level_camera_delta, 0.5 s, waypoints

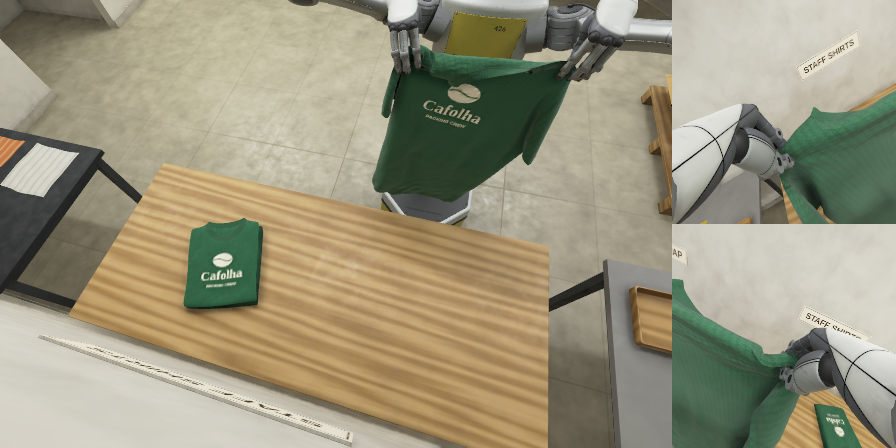R 155 548 728, 21 95 -25, -20 -21 -96, 3, tips 23 70 123, 29 81 136, 7 97 135, -12 97 132. L 473 522 621, -20 97 -16, 30 21 93, 0, tips 18 -45 134, 27 -55 136, 6 -52 136, -11 -51 132. Base. Camera 1220, -5 89 46, 100 6 0

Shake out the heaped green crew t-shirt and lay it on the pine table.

R500555500500500500497t503516487i496483497m500499500r500500500 L500554500500500500500t506459476i491526487m499512492r500499500 B500500500
